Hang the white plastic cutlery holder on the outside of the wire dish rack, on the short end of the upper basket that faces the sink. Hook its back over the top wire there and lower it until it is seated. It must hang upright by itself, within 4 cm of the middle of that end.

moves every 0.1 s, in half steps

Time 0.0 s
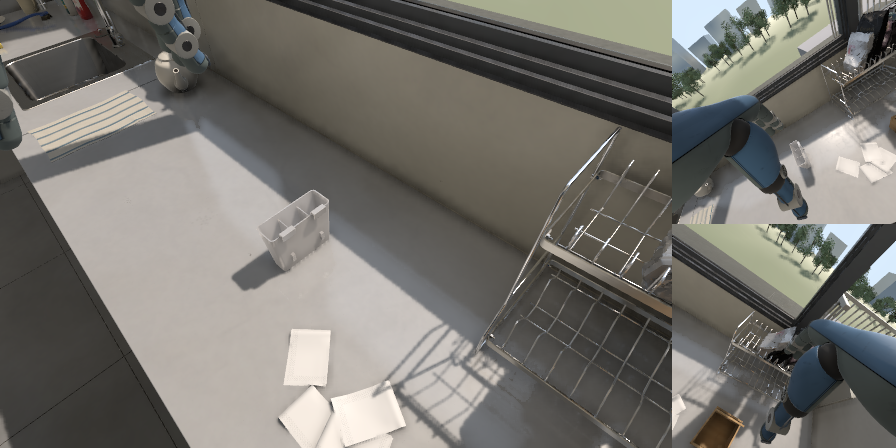C547 R562544265500600500573500568153t526483696i537667699m507668700r478668694e532415148 L441542336500600500427500432154t527517696i537333698m507332700r478331694e409396244

R499498497 L499498497
Li499500500m500503500
Li497500500m500531498r500517502
Li493500499m501568477r500566490
Li492500499m503584441r502592454
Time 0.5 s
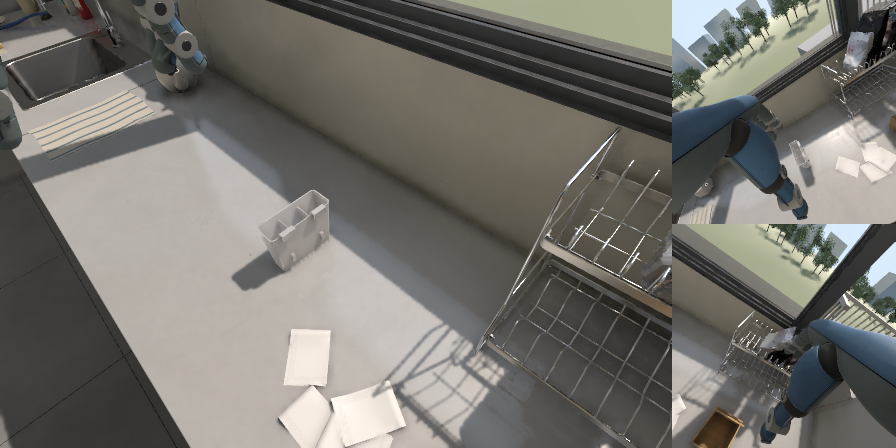C547 R562544265500600500573500568153t526483696i537667699m507668700r478668694e532416148 L441542336500600500427500432139t527517696i533333698m507371694r478361695e409396244

R498496495 L498496495i494500499m503559434r504575417
Li497500500m502524455r504533429
hold
Lm501501490r500500490
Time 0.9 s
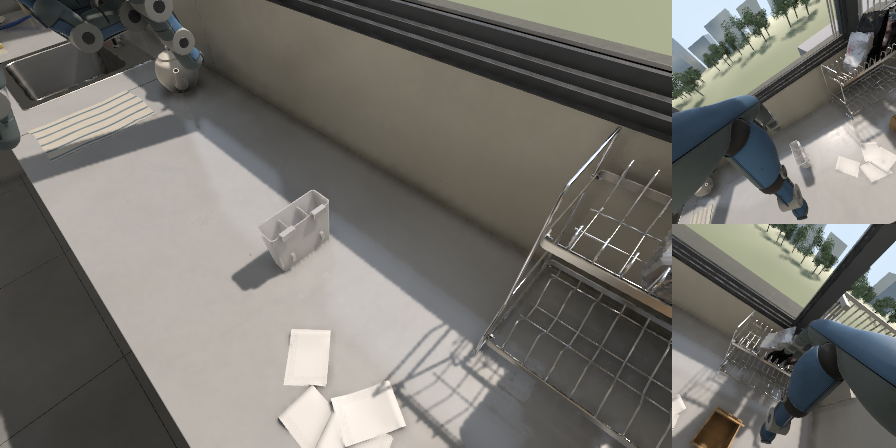C547 R562544264500600500573500568153t526483696i537667699m507668700r478668694e531415148 L441542336500600500427500432111t527518696i527333697m510430628r482436611e408396244

R499498497 L499498497t500499500
L503510508t500491502i499508502
L509530521501500498500t500486502i499511502
L519558540t500487501i500510501
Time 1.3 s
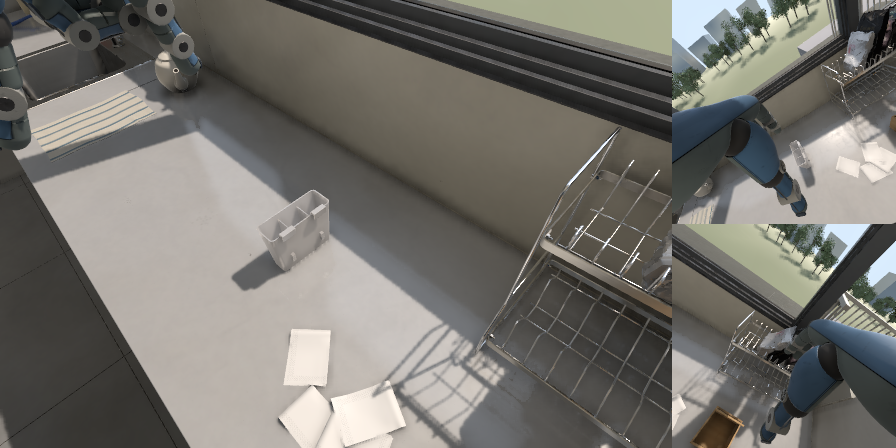C547 R562544264500600500573500568153t526483696i537667699m507668700r478668694e532415148 L441542337500600500427500432103t527513697i527339699m511430620r482436607e409397246

L525584557503500497500t500492500i500513500
L530604567506500496500i500512500e578588608
L531614574507500494500i500512500e588606609
L531618574509500493500t500496498i500512500
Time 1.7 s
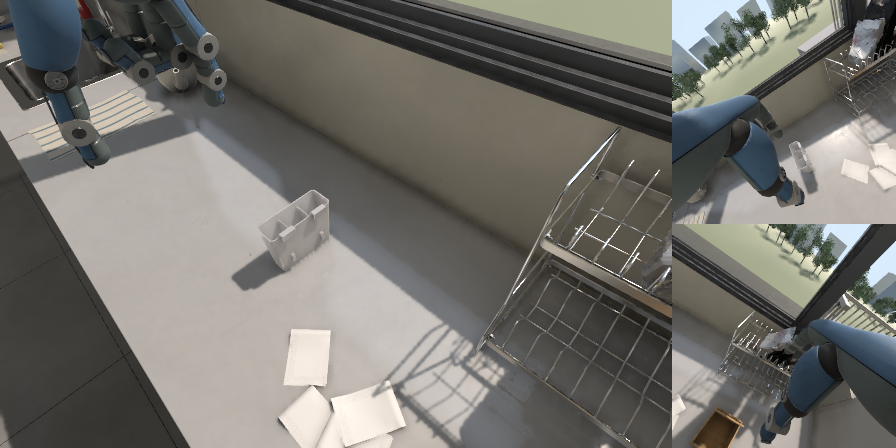C547 R562544265500600500573500568153t526483696i537667699m507668700r478668694e532415148 L447558347502600500426502432082t527501698i527357700m511430620r482436607e418407262

L530618572509500493500t500489500i500512500
L530620567509498493500t500488500i500512500
L528622565509498493500t500488500i500512500
L529626563509498493500t500489500i500505500e564642583
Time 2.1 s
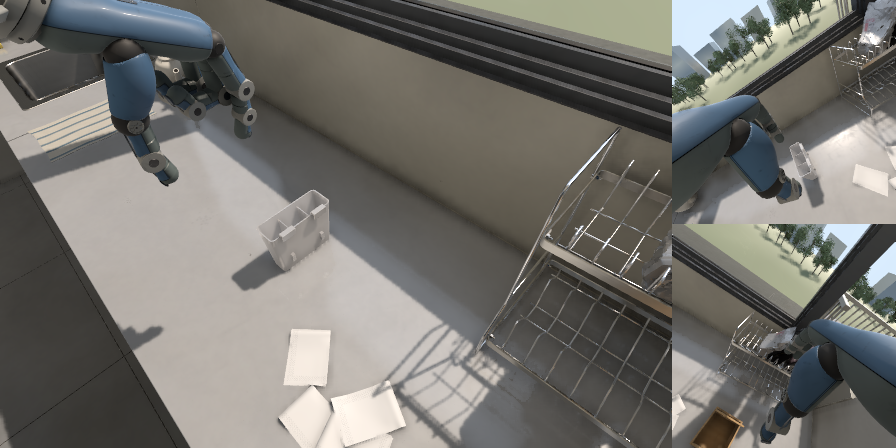C547 R562544265500600500573500568153t526483696i537667699m507668700r478668694e531415147 L452578359505600503426506432061t527488698i527373700m511430620r482436607e428425277

L528630560511500494500t500489500i500504500
L526632555511500494500t500489500i500502500
L523634550511500494500t500499500i500504500m500500499
L518634541509498493500t500491499i501514498m500500496r500499496e534652561
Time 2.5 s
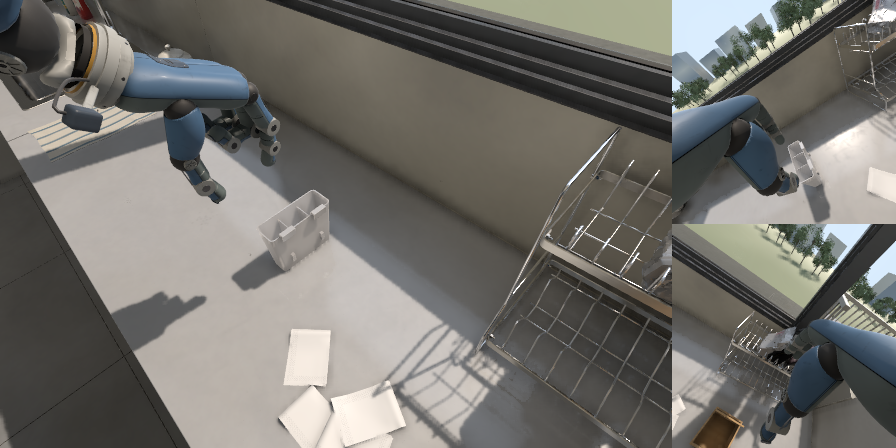C547 R562544265500600500573500568153t526483696i537667699m507668700r478668694e531415147 L456599369508600506426510433047t527476698i527377700m511430620r482436607e435446289

L516636532t499500500i500501500m499500500r500499500e532652549
L509626521t500490499i500506499m500500498r500500499
L506610511t500500501i499493501m500500502r500501502
L503576503
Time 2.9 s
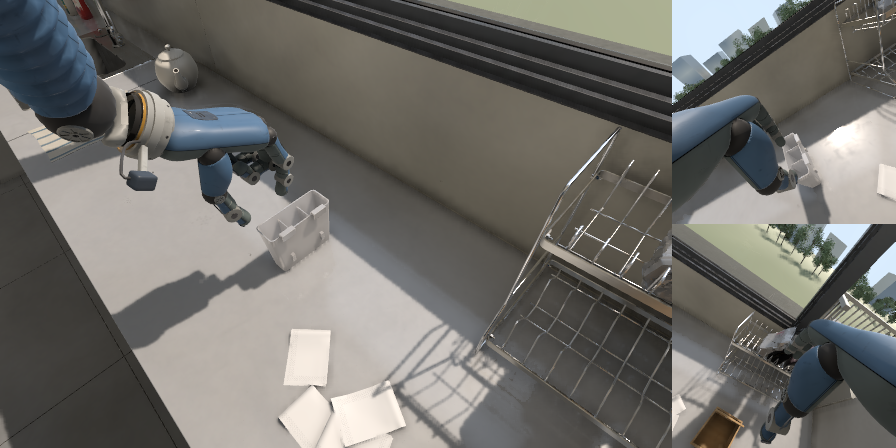C547 R562544265500600500573500568153t526483696i537667699m507668700r478668694e531415147 L459618374510599507427512433038t526471698i527384699m511430618r482435605e439466297

L501542498t500503500
hold
hold
hold
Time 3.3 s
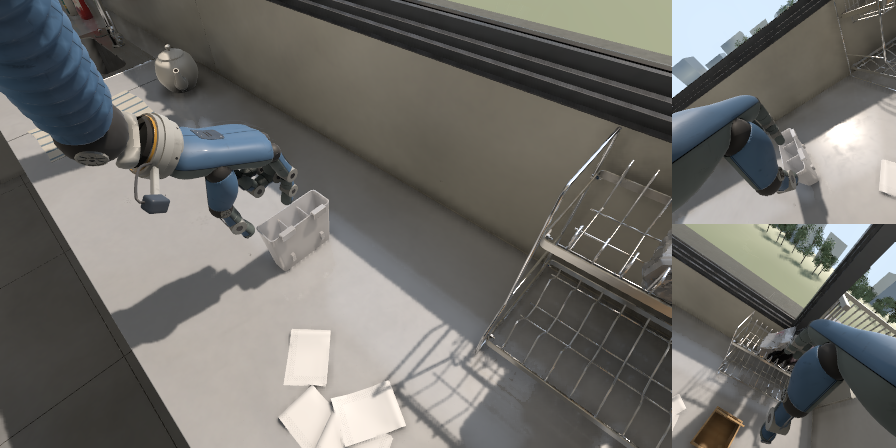C547 R562544265500600500573500568153t526483696i537667699m507668700r478668694e531415147 L459626374510599509427514433043t526473698i526378700m511430620r482436606e440472298

hold
hold
hold
L500494496
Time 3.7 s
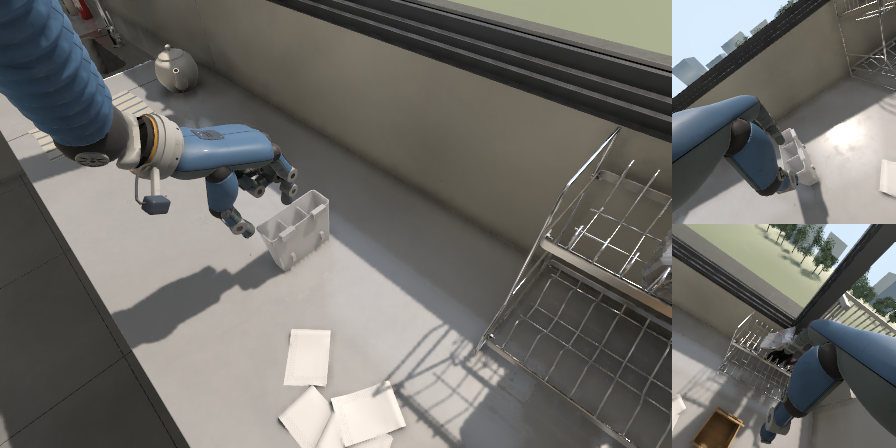C547 R562544265500600500573500568153t526483696i537667699m507668700r478668694e531415147 L459626374510599509427514433043t526473698i526378700m511430620r482436606e440472297

L500492496
hold
L500492496
hold
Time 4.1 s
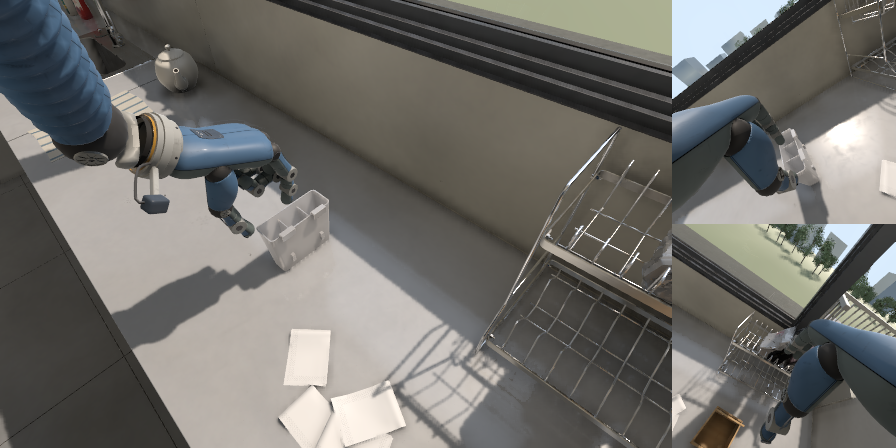C547 R562544265500600500573500568153t526483696i537667699m507668700r478668694e531415147 L459625374510599509427514433043t526473698i526378700m511430620r482436606e440472297

hold
hold
L501522498
L502548501
L503576499
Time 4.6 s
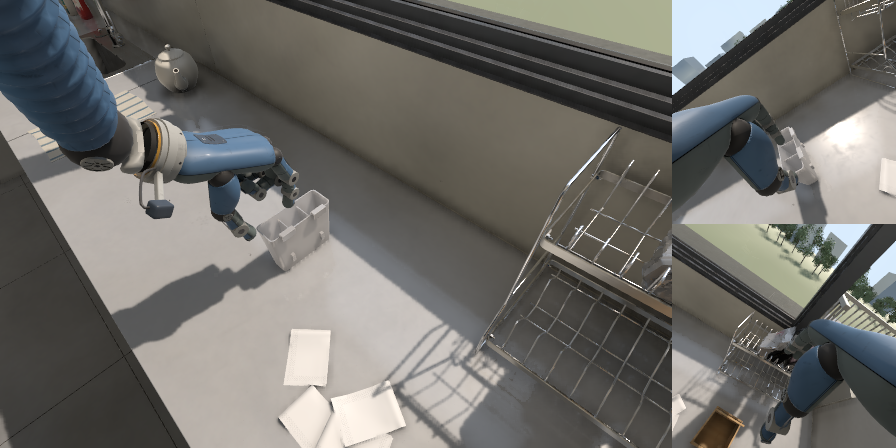C547 R562544264500600500573500568153t526483696i537667699m507668700r478668694e531415147 L459630375510599509427513433043t526473698i526378700m511430620r482436606e440474298

L501584498e503592514
L499576497503500499500e505590508
L498560495
L498536495
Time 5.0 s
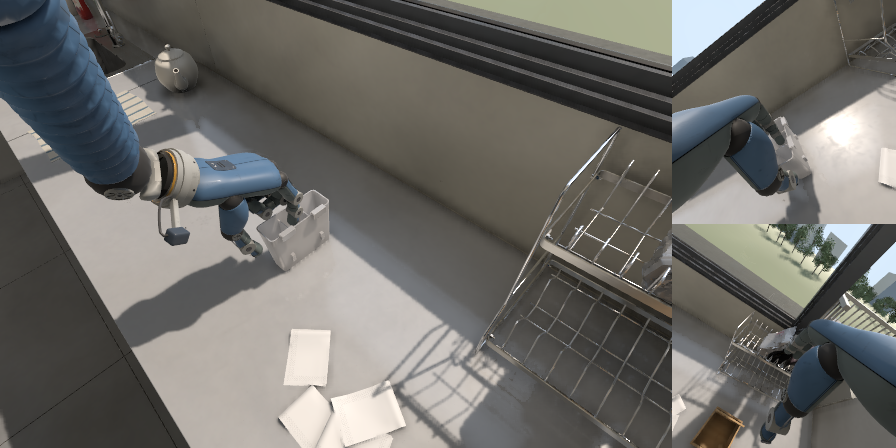C547 R562544265500600500573500568153t526483696i537667699m507668700r478668694e531415147 L459641375510599509427513433043t526473698i526378700m511430620r482436606e440486300

hold
hold
hold
hold
Lt500492500i500505500
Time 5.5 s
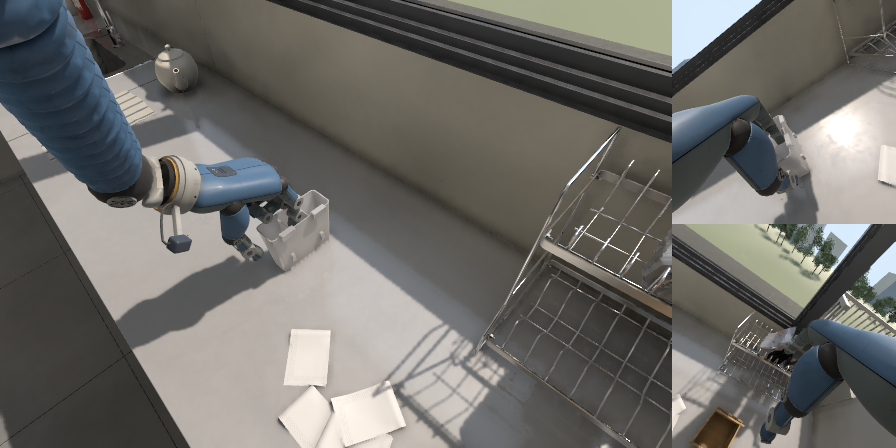C547 R562544265500600500573500568153t526483696i537667699m507668700r478668694e531415147 L459643375510599510427514433043t526473698i526378700m511430620r482436606e440489300

hold
Lt500492500i500506500
Lt500494500i500505500
Lt500495500i501506500
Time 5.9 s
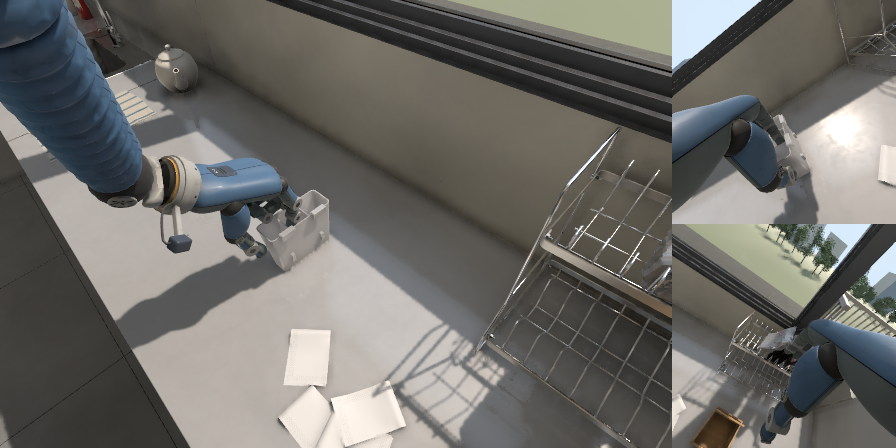C547 R562544265500600500573500568153t526483696i537667699m507668700r478668694e531415147 L459644375510599510427514433031t527464698i527384700m511430620r482436606e440489300

Lt500495500i501506500
Lt500496500i501506500
Lt500501500i500501500
Lt500498499i500504499m500500499r500500499
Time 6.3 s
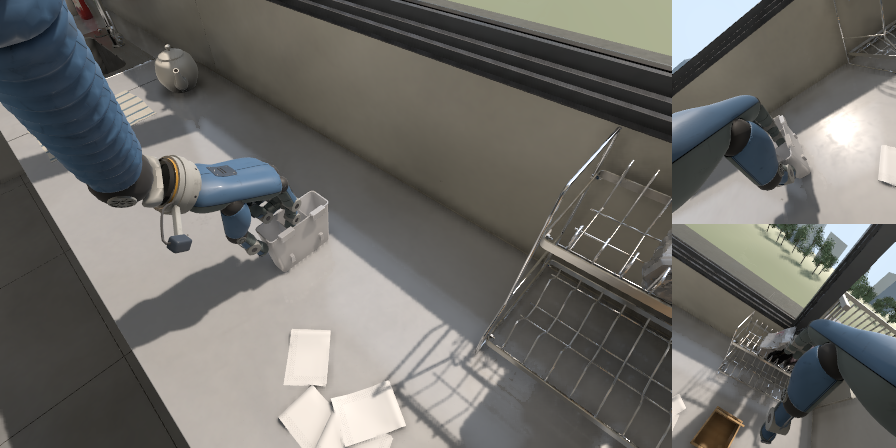C547 R562544265500600500573500568153t526483696i537667699m507668700r478668694e531415147 L459643375510599510427514433026t526460698i528388700m511430620r482436606e441489300

Lt501494499i501507499m500501495r500500495
L501494498t501493499
L501482498t501492499i501507499m500501495r500500495
L501468496m500500495r500500495
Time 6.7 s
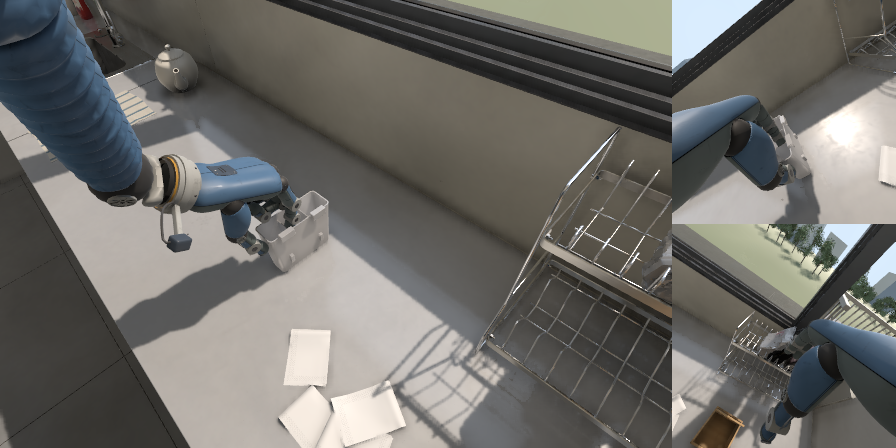C547 R562544265500600500573500568153t526483696i537667699m507668700r478668694e531415147 L459643375510599510427514433024t527460698i528389700m511431614r482436600e440488300

L501446496m500500495r500499495
L505428493m500500495r500499496
L509412493m500500495r500499496
L516408491m500500495r500499496
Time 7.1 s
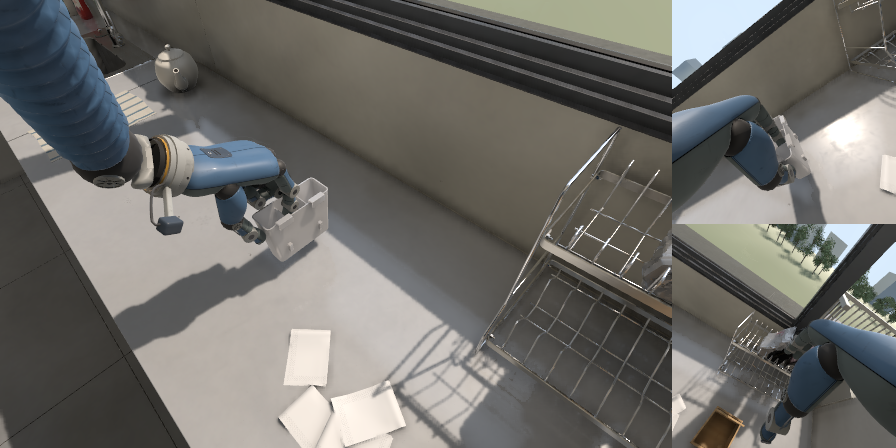C547 R562544265500600500573500568153t526483696i537667699m507668700r478668694e531415147 L460632375510599510427515433024t527460698i528389700m511431607r482434594e441480298

L521412491m500499496r500499496
L523426490e503446482
L518450492m500498497r500498498e503468486
L511472494e502490494
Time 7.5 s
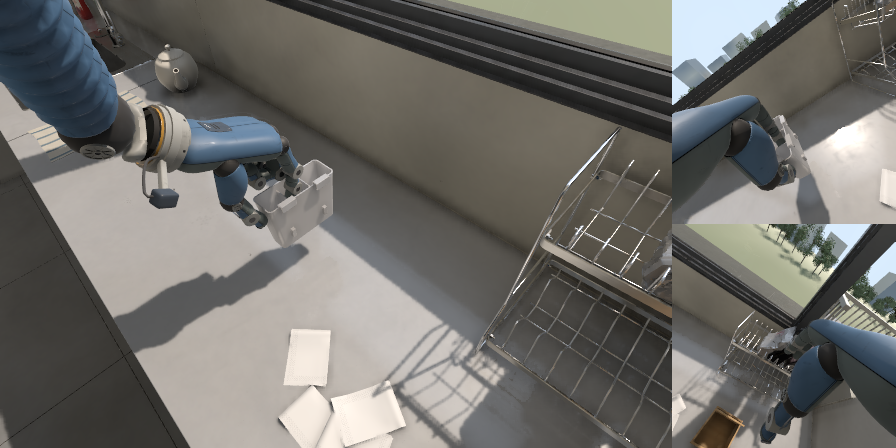C547 R562544265500600500573500568153t526483696i537667699m507668700r478668694e531415147 L463621374510599510427514433025t527460698i528389700m511429602r481432590e442469295

hold
hold
L499494497
hold
